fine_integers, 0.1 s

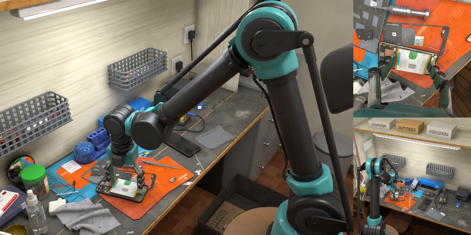R 496 427 30, 3 0 -100, -44 -90 -1, 86. Camera -313 411 795, 83 -15 -53, -16 -99 2
49640,42692,2958,-30586,7053,-418,8577

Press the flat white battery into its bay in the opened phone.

49638,42698,2607,-30588,7048,-370,7588
